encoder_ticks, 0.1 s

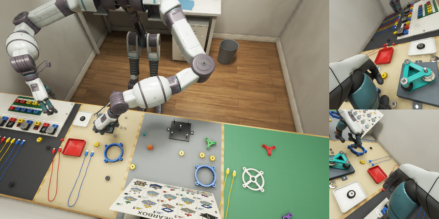R joints 60 70 -41 116 68 -60 12, 650 -332 173, 0 -1 -100, 88 47 -1, 84, tips 21 6 153, 30 110 154, 6 110 155. L joints 89 39 -81 101 64 -51 12, 720 10 87, 0 0 -100, -62 78 0, 18, tips 24 -31 133, 25 -84 135, 9 -55 89. Torso joints 486. Base. Camera 1069 439 984, -51 -13 -85, -18 98 -4
2732,2842,1580,3373,2818,1367,2188,84,21,6,153,30,110,154,6,110,155,3062,2489,1121,3195,2775,1468,2188,18,24,-31,133,25,-84,135,9,-55,89,486,0,0,2048

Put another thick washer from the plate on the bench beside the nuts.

2733,2843,1581,3373,2819,1367,2188,84,21,6,153,30,110,154,6,111,155,3054,2456,1131,3237,2643,1388,2400,17,24,-32,133,25,-84,135,9,-54,92,485,0,0,2048
